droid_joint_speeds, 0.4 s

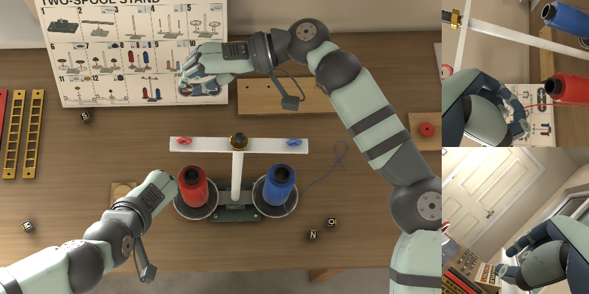R joints 106 12 84 49 13 -62 -81, 570 86 1190, -14 62 -77, 0 78 63, 6, tips 13 26 104, 13 52 105, 5 37 63, -8 34 56. L joints 164 41 34 142 31 12 -54, 430 149 1064, 36 16 -92, -67 73 -13, 0, tips 14 -35 91, 16 -42 92, 5 -37 59, -8 -34 52. Torso joints 719. Base. Camera 191 34 1935, 35 0 -94, -1 -100 -1

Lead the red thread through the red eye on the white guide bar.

[0.01, 0.00, 0.00, 0.00, 0.00, -0.01, 0.00, 0.93, 0.000, 0.000, 0.000, 0.000, 0.000, 0.000, 0.000, 0.000, 0.000, 0.000, 0.000, 0.000, -0.04, 0.53, 0.83, -0.25, 0.50, -0.80, -0.75, 0.99, 0.000, 0.000, 0.000, 0.000, 0.000, 0.000, 0.000, 0.000, 0.000, 0.000, 0.000, 0.000, -0.004, 0.000, 0.000, 0.000]
